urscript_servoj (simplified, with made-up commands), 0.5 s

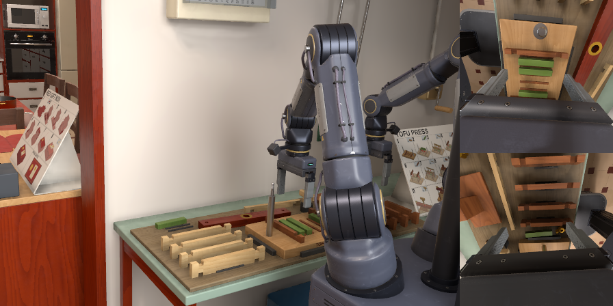R joints -7 20 -11 105 -19 56 94, 434 -265 953, 0 0 -100, -100 -4 0, 110. L joints -45 35 -24 104 -6 52 118, 414 51 942, 0 0 -100, 100 -1 0, 106. Torso joints 500. Base. Camera -591 919 1402, 81 -53 -25, -53 -84 5
right: servoj([-0.1146, 0.3547, -0.1983, 1.8244, -0.3381, 0.9695, 1.6478])
right: rq_move(1)
left: servoj([-0.7851, 0.6068, -0.4128, 1.8200, -0.1124, 0.9040, 2.0550])
left: rq_move(10)
set_torso([0.500])
set_base([0.000, 0.000, 0.0000])

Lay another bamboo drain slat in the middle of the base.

right: servoj([-0.1145, 0.3563, -0.1982, 1.8226, -0.3379, 0.9698, 1.6477])
left: servoj([-0.6042, 0.5171, -0.3665, 1.5569, -0.1686, 1.1949, 1.5378])
set_base([0.000, 0.000, 0.0001])
